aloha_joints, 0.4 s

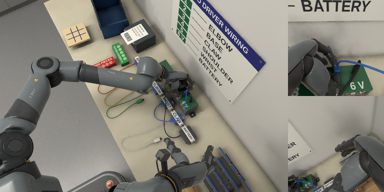R joints 52 26 -32 132 28 -115 126, 524 -3 325, 35 65 -68, 74 -64 -23, 96, tips 17 -13 122, 29 106 124, 6 107 125, -18 107 121. L joints 47 67 -57 96 67 -34 69, 684 220 68, 6 -60 -80, -97 -21 9, 1, tips 17 -35 107, 25 -59 109, 6 -45 64, -14 -44 56. Torso joints 594. Camera 399 -62 949, 13 37 -92, 88 -47 -6
[0.812, 1.177, -0.996, 1.679, 1.177, -0.587, 1.204, 0.01, 0.017, -0.035, 0.107, 0.025, -0.059, 0.109, 0.006, -0.045, 0.064, -0.014, -0.044, 0.056, 0.913, 0.455, -0.562, 2.300, 0.480, -2.010, 2.204, 1.00, 0.017, -0.013, 0.122, 0.029, 0.106, 0.124, 0.006, 0.107, 0.125, -0.018, 0.107, 0.121, 0.594]

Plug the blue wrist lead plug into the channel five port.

[0.807, 1.174, -0.998, 1.676, 1.175, -0.583, 1.201, 0.02, 0.016, -0.033, 0.107, 0.025, -0.060, 0.109, 0.006, -0.045, 0.064, -0.014, -0.043, 0.056, 0.913, 0.455, -0.563, 2.298, 0.480, -2.009, 2.204, 1.00, 0.017, -0.013, 0.122, 0.029, 0.106, 0.124, 0.006, 0.107, 0.125, -0.018, 0.107, 0.121, 0.594]
